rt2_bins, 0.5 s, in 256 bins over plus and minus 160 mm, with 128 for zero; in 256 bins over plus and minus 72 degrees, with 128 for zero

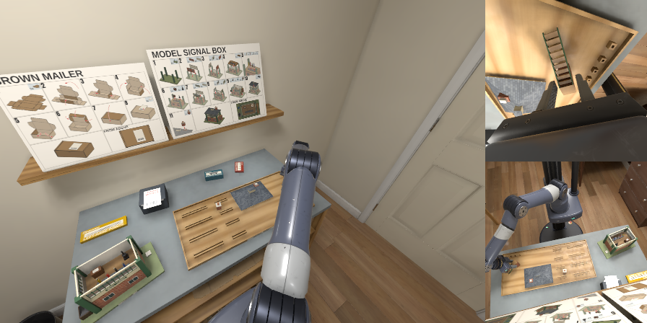R 453 -410 67, -18 32 -93, -87 -49 0, 39. Base. Camera 16 108 755, 68 -39 -62, -50 -87 0

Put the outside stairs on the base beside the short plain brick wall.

0 128 128 128 128 128 128 193 128 128 128
